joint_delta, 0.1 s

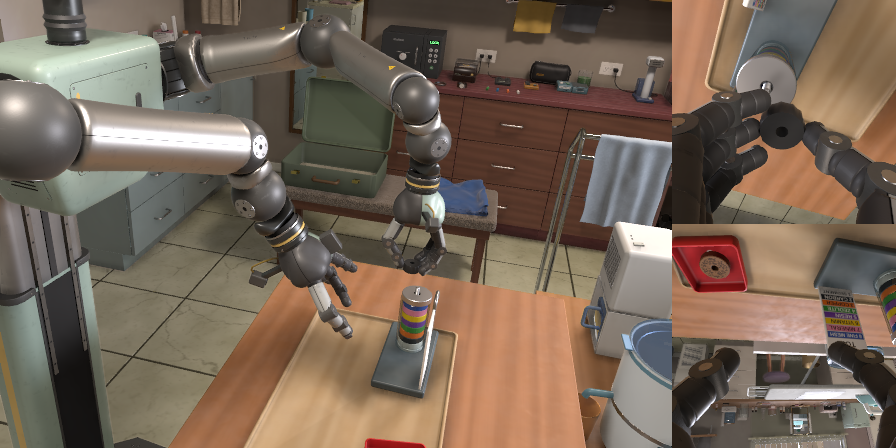R joints 111 33 -113 115 -56 -20 59, 602 -82 226, 54 19 -82, -34 94 0, 62, tips 0 -41 145, 23 103 129, 0 39 147, -23 102 129. L joints 108 15 -117 64 -77 26 162, 654 151 210, -1 0 -100, -91 -40 1, 27, tips 0 21 145, 23 -18 146, 0 -23 147, -23 -18 146. Torso joints 816. Base. Camera 830 -825 760, -29 85 -44, 94 35 6

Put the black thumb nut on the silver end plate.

R500500500501500500501501t500500500i500500500m500500500r500500500 L480462487421500513494485t500497499i500500500m500505499r500500500 B500500500
